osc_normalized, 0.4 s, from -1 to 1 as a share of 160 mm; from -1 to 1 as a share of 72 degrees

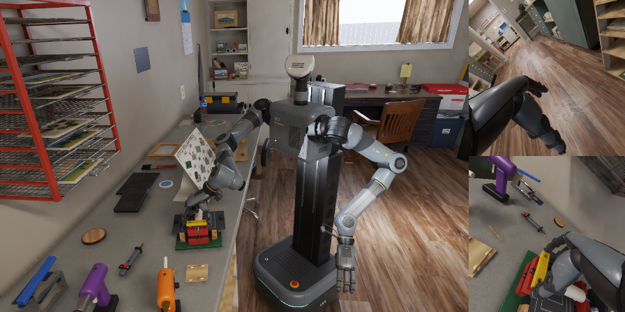R 655 45 871, 2 -1 -100, 79 -61 2, 51, tips 18 0 124, 28 90 126, 6 45 63, -14 43 56. L 240 436 634, 0 0 -100, -71 -70 0, 96, tips 17 13 122, 29 -106 123, 6 -107 125, -18 -107 121. Base. Camera 1055 927 1568, -51 -76 -41, -82 57 -4

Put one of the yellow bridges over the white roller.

[0.000, -0.001, -0.064, 0.000, 0.000, 0.000, 0.25, 0.000, 0.000, 0.000, 0.000, 0.000, 0.000, 0.000, 0.000, 0.000, 0.000, 0.000, 0.000, 0.000, 0.000, 0.000, 0.000, 0.000, 0.000, -1.00, 0.000, 0.000, 0.000, 0.000, 0.000, 0.000, 0.000, 0.000, 0.000, 0.000, 0.000, 0.000, 0.000, 0.000, 0.000]
